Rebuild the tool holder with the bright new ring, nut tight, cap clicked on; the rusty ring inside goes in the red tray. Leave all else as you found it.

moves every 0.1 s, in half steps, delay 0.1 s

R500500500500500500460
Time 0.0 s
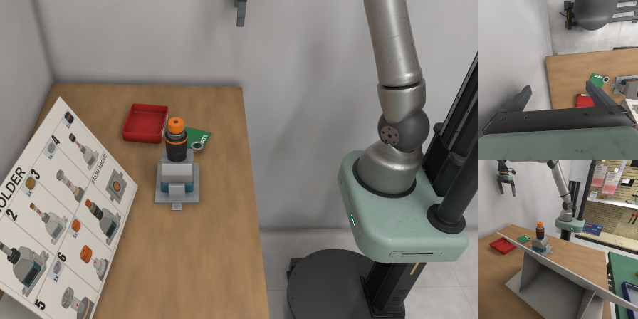C543 R509645555500600500507500400110e576580496

R495500487500504500460
R487500466500508500460
R477500440500516500485
R471502417500522500500
R465502402500524500500
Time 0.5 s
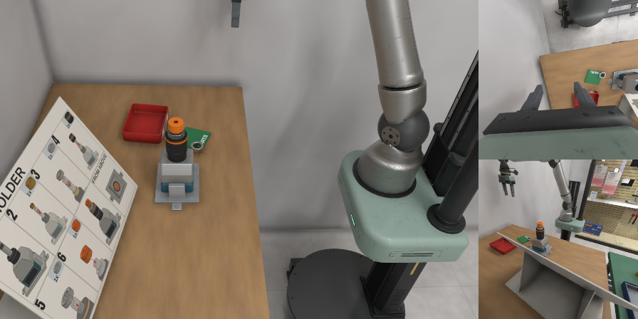C543 R505645546500600500497500400062e577579492

R463502398500526500500
R462504401500526500500
R462506399500526500500
R462506399500526500500
R463506398500526500500
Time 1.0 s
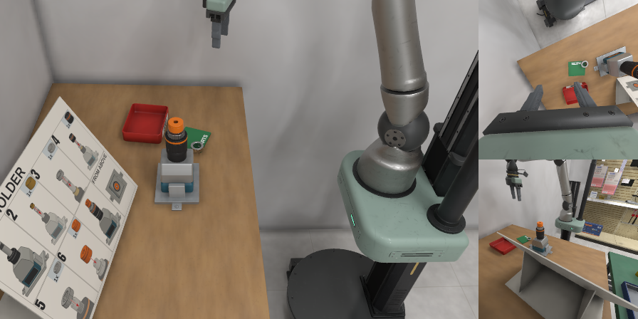C543 R495646518500600501473501404062e577575481

R464508400498526501500
R463508398498526501500
R462510399500526500500
R462512399500526500500
R462514401498526501500
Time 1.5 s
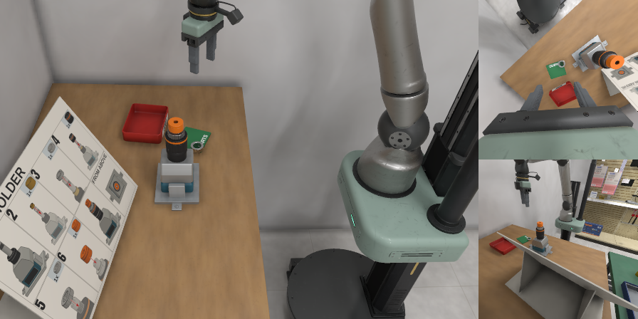C543 R486649490500600501450501413062e574575473

R465516402498526501500
R464520400500526500500
R463524403500526500500
R469528418500522500500
R479528439500516500500
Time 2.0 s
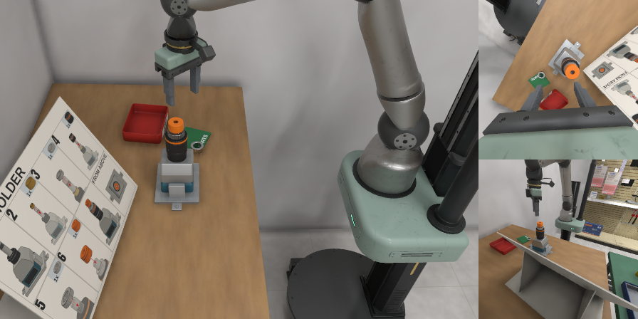C543 R476654463500600501430501428062e566578467

R487524466498510501500
R495518487e491504505
R499508498
R501502502
hold
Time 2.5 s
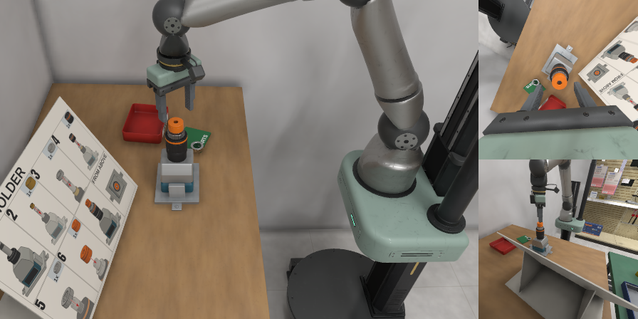C543 R474659456500600500426500433062e561580465

hold
R500502500500500500494
R499514498
R497528497
R497536497
R499536498
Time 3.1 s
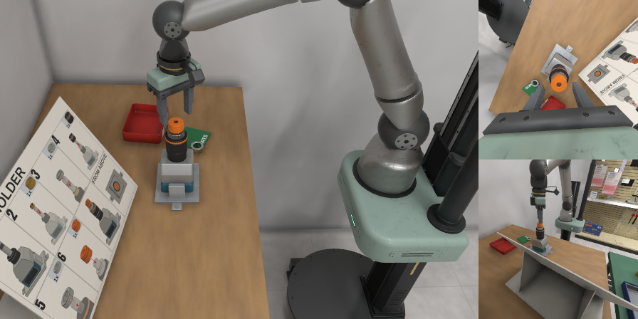C543 R474662456500600500426500433056e561581465

R500528500
R500518500
R500510500
hold
hold
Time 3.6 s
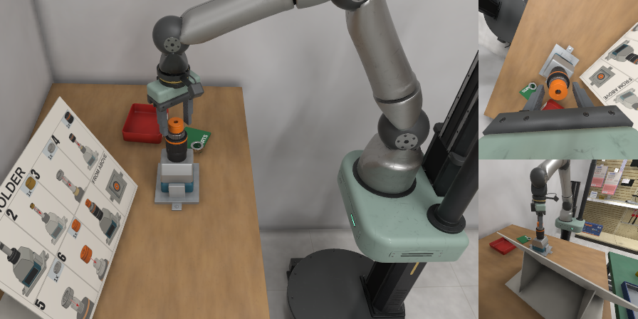C543 R474669456500600500426500433056e559582465

R500498500500500500460
R500498500500500500460
R500500500500500500460
R500500500500500500490
R500500500500500500490
R500500500500500500490
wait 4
R500492500
R500482500
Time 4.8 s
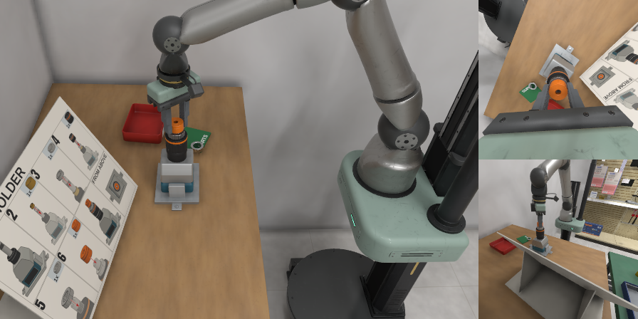C543 R474669456500600500426500433033e559582465

R500466500
R500466494
R497478469500508500500
R492494441500516500500
R490520423502526499500
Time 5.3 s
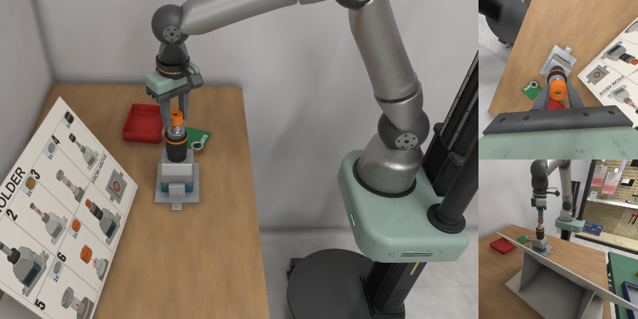C543 R473662453500600500424500435033e560581464

R489544414502534499500
R488556413500538500500
R489560414498538501500
R490564418499538503500
R491568420501538502500
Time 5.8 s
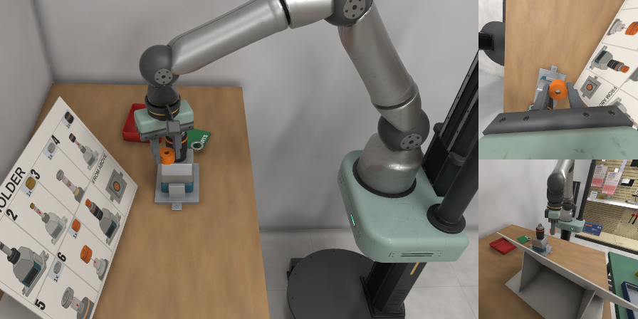C543 R471673430501600500408501461033e553586454

R489570421500538500500
R489572425500538500500
R490574429500538500500
R493578432500536500500e467544459
R492578441499528503500
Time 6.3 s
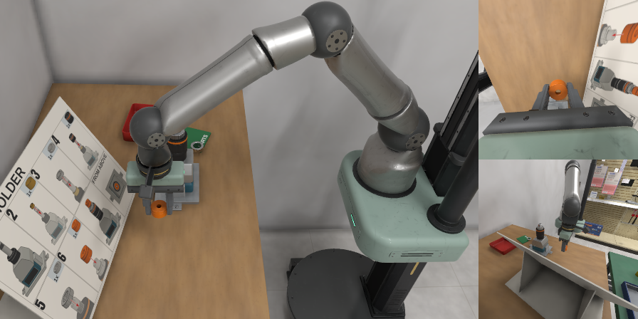C543 R468693409501600500400501497033e543596440

R493578453499520503500
R496568474500512500500
R499556492500504500500
R500536500
R502520499
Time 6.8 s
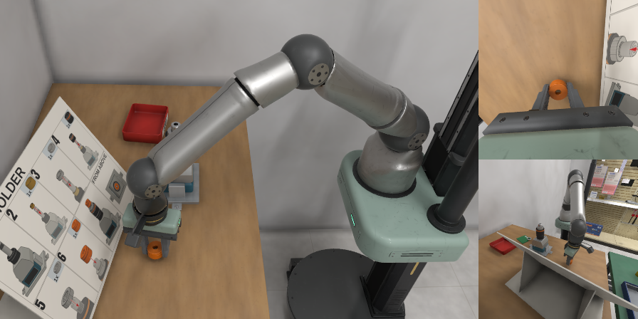C543 R467713399501600500401500514033e537607432

R500506500
R501502502500500500517
hold
R500500500
hold
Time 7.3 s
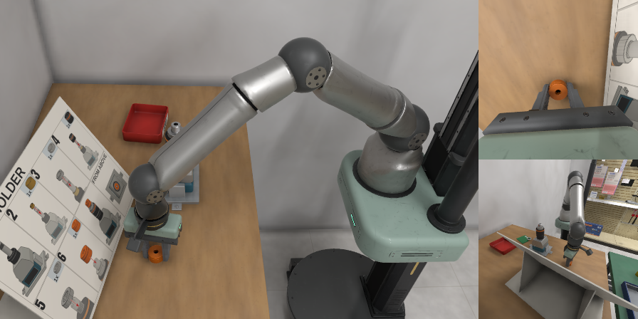C543 R467715399500600500401500514033e536608432

hold
hold
hold
hold
R500480500
R501458504500502500507
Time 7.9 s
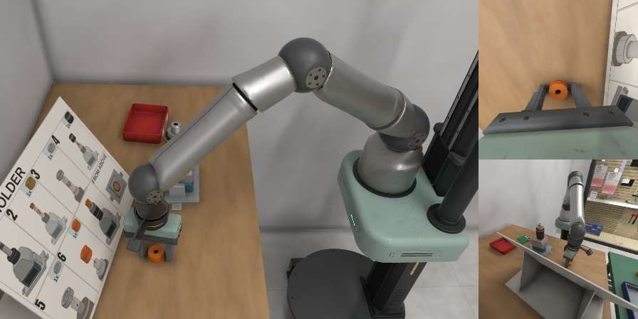C543 R467715399500600500401500514050e536608432

R503436520500512500500
R505424541500524500500
R507418557500532500500
R509420563500536500500
R507426570500538500500
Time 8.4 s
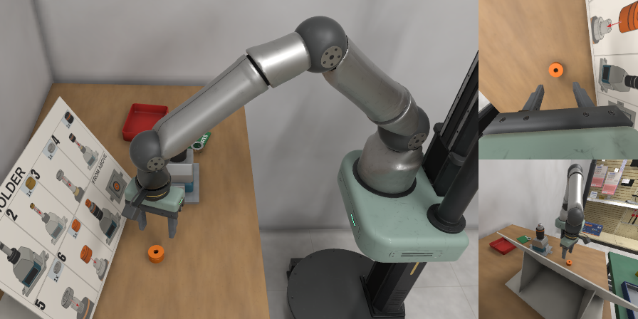C543 R468698407500600500404500529057e543598436

R508428572499540498500
R509430574501538497500
R509434576502538499500
R510436577500538500500e532472535
R511438579500538500500
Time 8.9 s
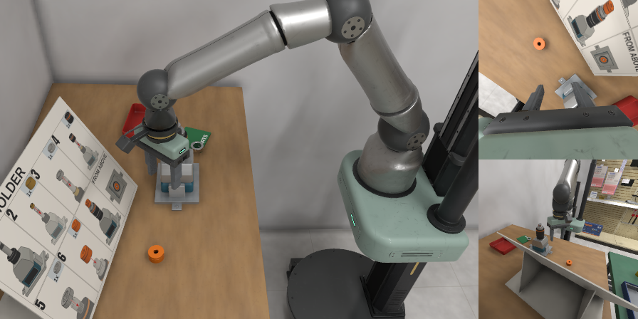C543 R470678427500600500421500562057e553587444

R510442584502538499500
R510448584502538499500
R510468584500538500500
R511492579500538500500
R506526549500534500500
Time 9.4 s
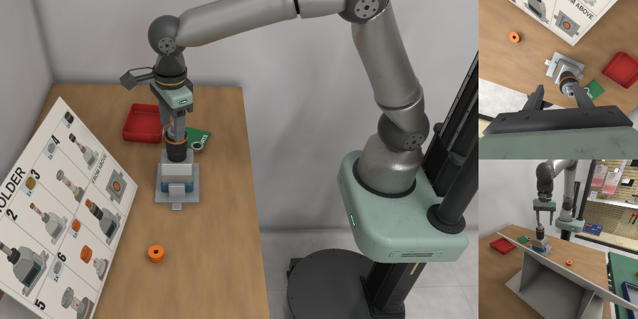C543 R473664449500600500449500586057e560581452

R501550515500528500500
R499544498502516499500
R500524500
R501510502500500500500
hold
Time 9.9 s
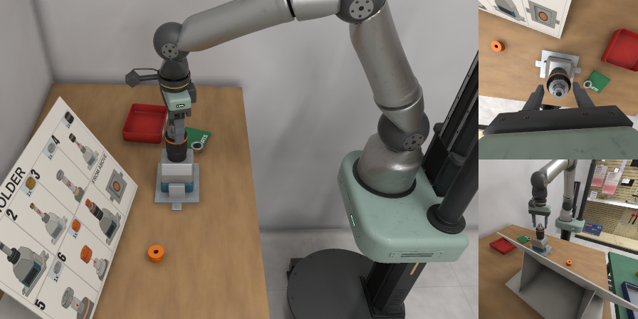C543 R474672456500600500468500595057e558582453

hold
R500500500500500500460
R500500500500500500460
R500500500500500500460
hold
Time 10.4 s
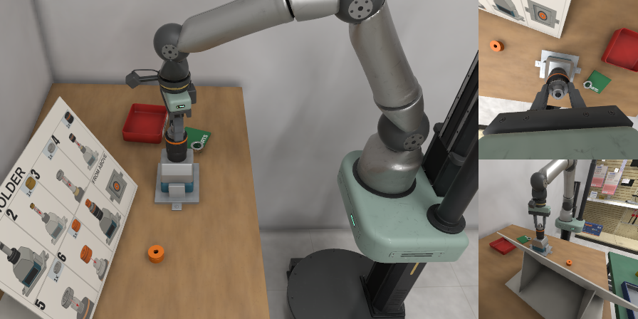C543 R474673456500600500468500595038e558582453

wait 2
R500500500500476500500
R500500500500450500500
R499500498500422500500
R499500498500400500500
R499500498500392500500
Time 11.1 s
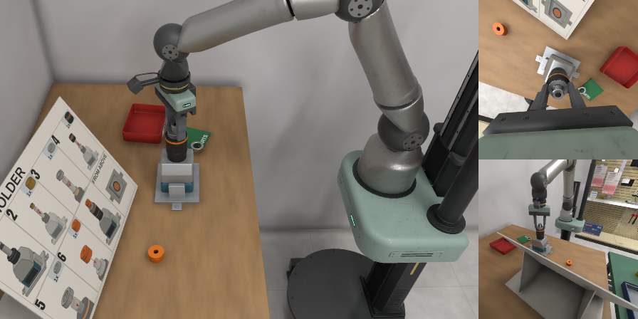C543 R474673456500600500438500579038e558582455

R500500500500392500500
R500500500499392498500
R499500498499392498500
R501500497499392498500e500500528
R501500497499394498500
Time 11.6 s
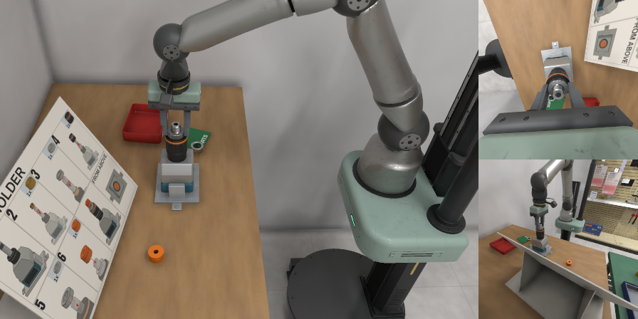C543 R474673456500600501401500487038e558582460

R502500499499394498500
R502500499499392498500
R502500499499392498500
R502500499499392498500
R502500499499392498500
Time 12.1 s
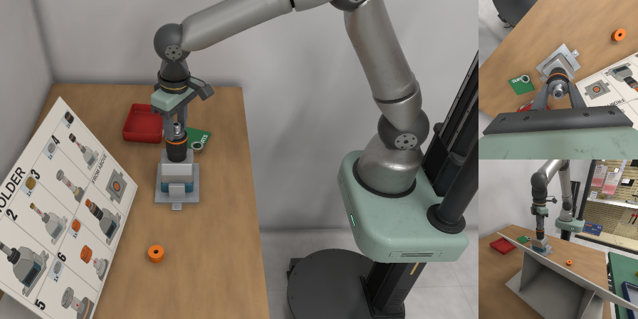C543 R473673456499600501459500409038e558582466

R502500499499392498500
R502500499499394498500
R502500499499394498500
R502500499500392500500
R502500499500392500500e497508531
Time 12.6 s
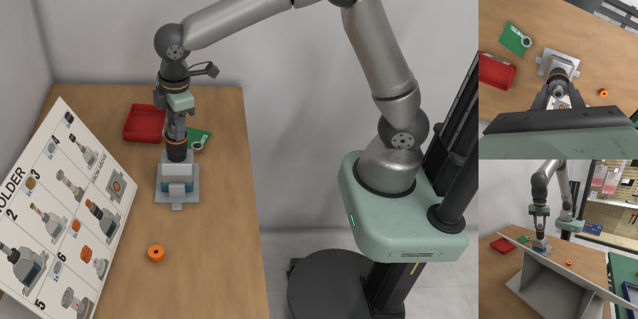C543 R473673456499600500557500418038e557583472

R500500500499394498500
R500500500500394500500
R500500500500392500500
R500500500500392500500
R500500500500392500500
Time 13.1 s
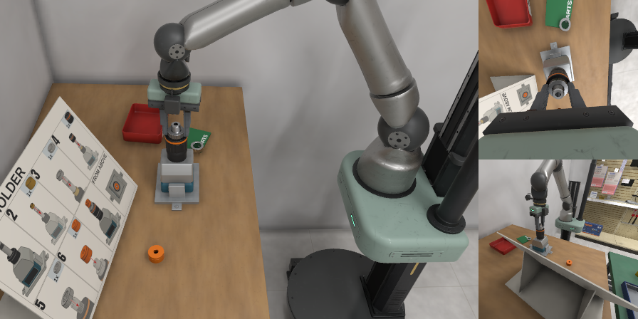C543 R474672456500600500600500506038e556585479

R500500500500400500500
R500500500500438500500
hold
hold
hold
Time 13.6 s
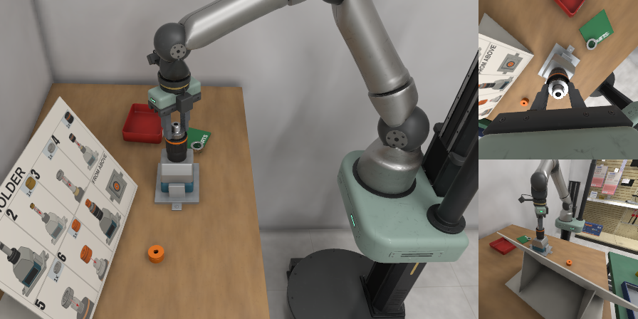C543 R474672456500600500574500568038e555587484

R500500500500500500510
hold
hold
hold
R500500500500524500500
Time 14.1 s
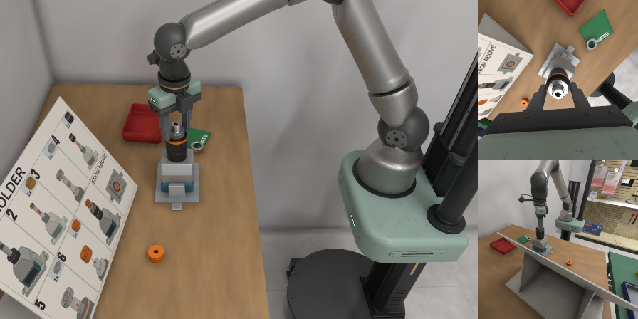C543 R474672456500600500573500568048e555587484

R500500500500566500500
R500500500500594500500
R500500500500602500500
R500500500500602500500e503492480
R500500500500602500500
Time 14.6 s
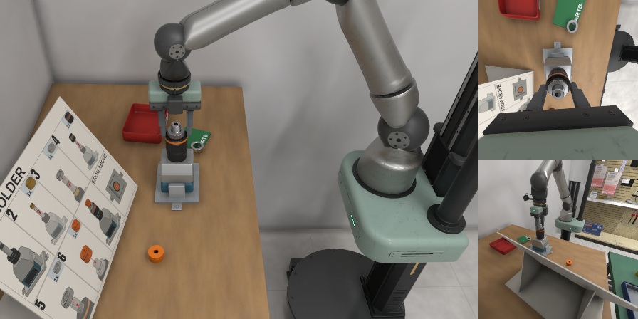C543 R474673456499600500600501502048e556585479

R500500500500602500500
R500500500500602500500
R500500500502602499500
R500500500499602498500
R500500500500602500500
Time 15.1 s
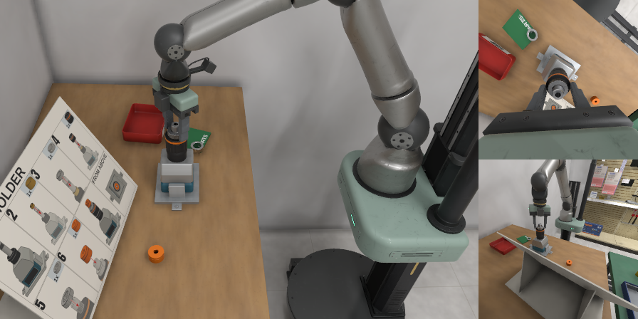C543 R474673455500600500558501419048e557583473

R501500502500604500500
R500500500500604500500
R500498500500602500500
R500498500500602500500
R500500500500602500500
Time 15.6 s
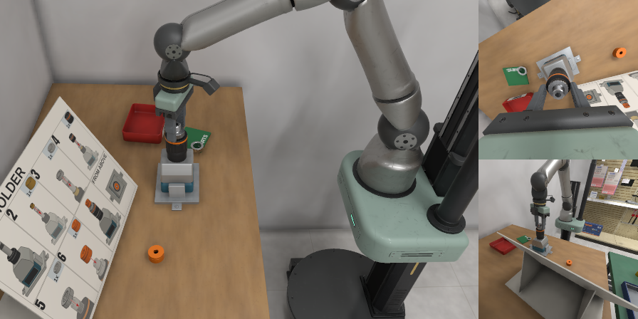C543 R474672456500600500464500407048e558582466

R500502500500602500500e499500487
R500500500500602500500
R500500500500602500500
R499500498500602500500
R500500500502604499500
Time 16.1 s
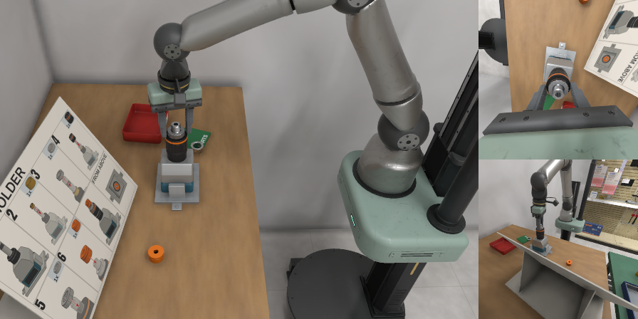C543 R474672456500600500403500478048e558582462

R500500500500604500500
R500500500500602500500
R500500500500602500500
R500500500500580500500
R500500500500538500500
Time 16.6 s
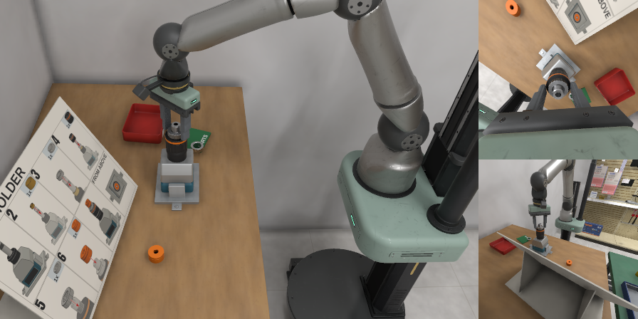C543 R474672456500600500426500567048e558582456

hold
hold
R500500500500498500460
R500500500500498500460
R500500500500500500460
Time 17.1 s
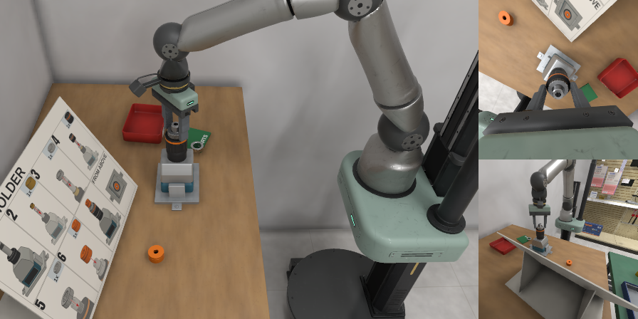C543 R474672456500600500432500574038e558582455

R500500500500500500490
R500500500500476500490
R500500500500432500490
R500500500500402500500
R500500500500394500500
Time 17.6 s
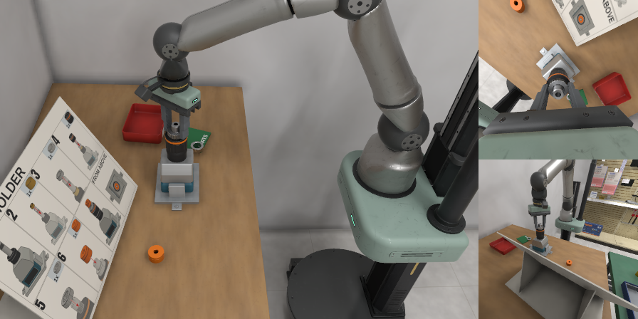C543 R474672456500600500412500547038e558582456

R500500500500394500500e499500526
R500500500500394500500
R500500500500392500500
R500500500500392500500
R500500500500392500500
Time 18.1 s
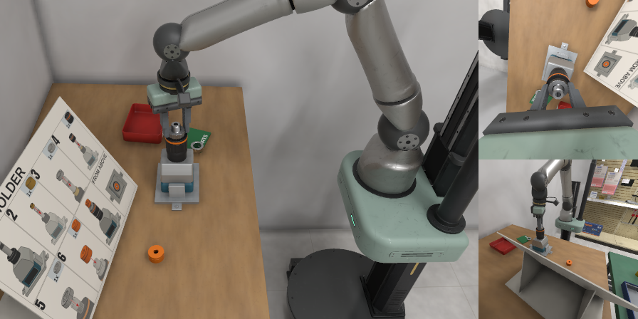C543 R474672456500600500414500449038e558582462

R500500500500392500500
R500500500500394500500
R500500500500394500500
R500500500499392498500
R500500500499392498500
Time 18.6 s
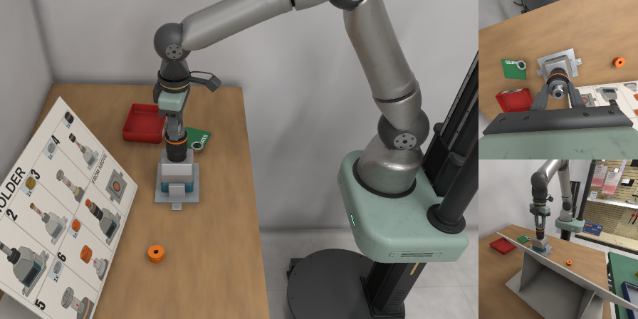C543 R474672456500600501498501400038e558583467

R500500500500392500500e498504529
R500500500498394501500
R500500500497394499500
R500500500500394500500
R500500500500392500500
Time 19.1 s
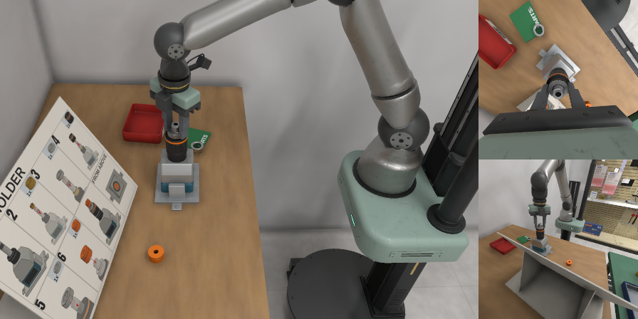C543 R474672456499600500585501447038e557584474

R500500500499392498500
R500500500499394498500
R500500500499394498500
R500500500499404498500e493512533
R502500499499426498500
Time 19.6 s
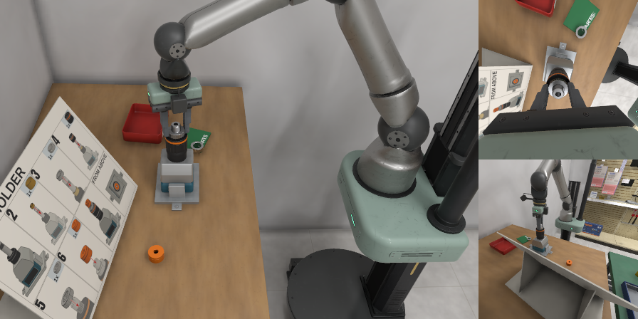C543 R474672456499600500590500543038e556586481

R502500499500452500500
hold
R502500499499496498500
hold
hold
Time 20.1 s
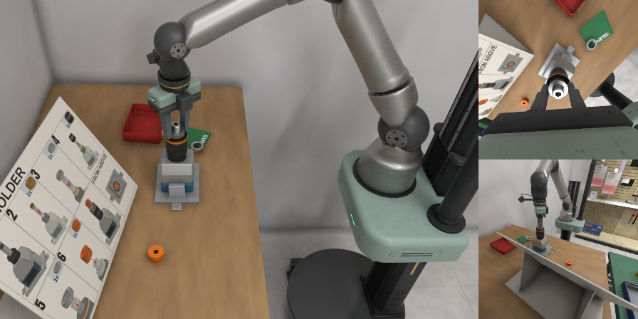C543 R474672456500600500573500568038e555587485

R500500500500500500510
hold
hold
hold
R500502500499524498500
R500502500500566500500
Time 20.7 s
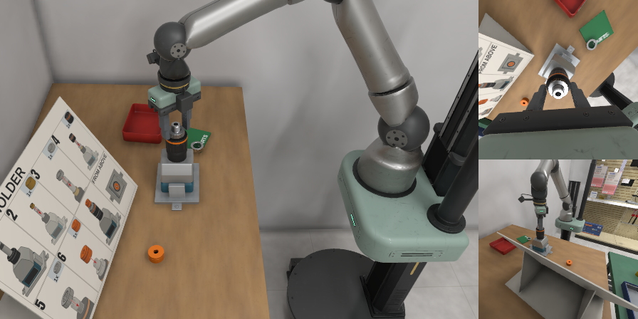C543 R474672456499600500573500568048e555587485

R501500497500594500500
R502498499500602500500
R498500501500602500500
R500500500500602500500
R500498500500604500500
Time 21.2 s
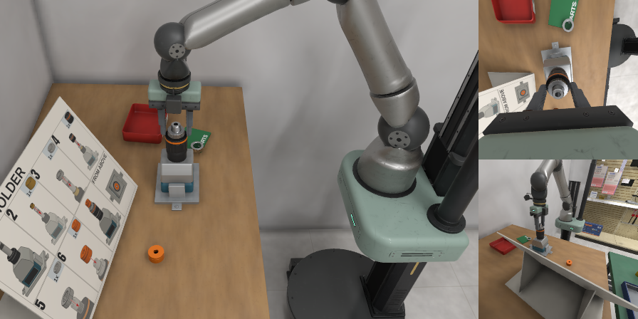C543 R474672456500600500600500493048e557585478

R500500500502604499500
R500500500502602499500
R500500500500602500500e503498484
R500500500500602500500
R500500500500602500500
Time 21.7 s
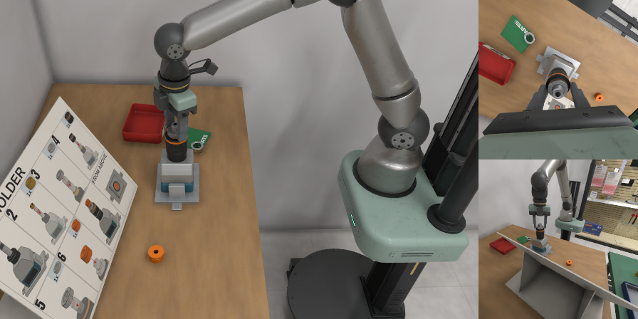C543 R474672456499600500549501413048e557583471

R500500500500602500500
R500500500500602500500
R500500500500602500500
R500498500500604500500
R500500500500604500500
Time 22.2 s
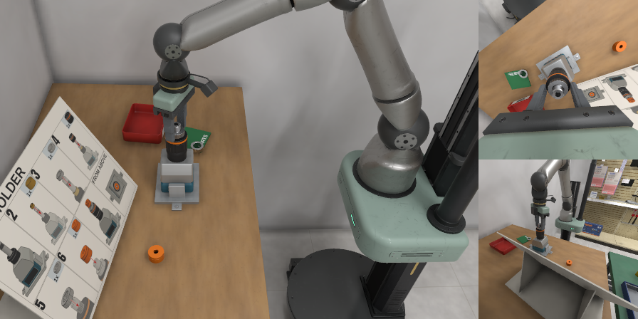C543 R474672456500600500456500410048e558582465

R500500500500602500500
R500500500500602500500
R500500500500602500500
R500502500500602500500
R500500500500602500500e499500487
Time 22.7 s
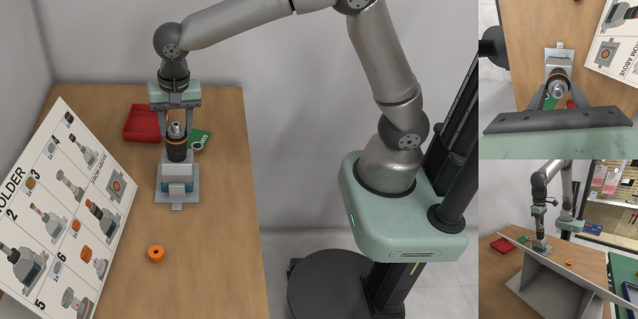C543 R474672456500600500401500487048e558582460

R500500500500604500500
R500500500502604499500
R502500499500578500500
R500500500500536500500
R501500502500510500500
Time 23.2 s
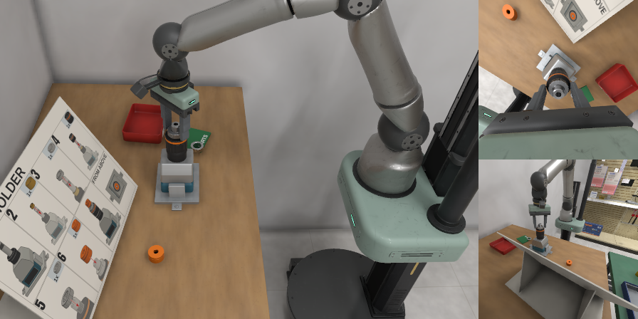C543 R474672455500600500429500571048e558582455

hold
R500500500500498500460
R500500500500498500460
R500500500500500500462
hold
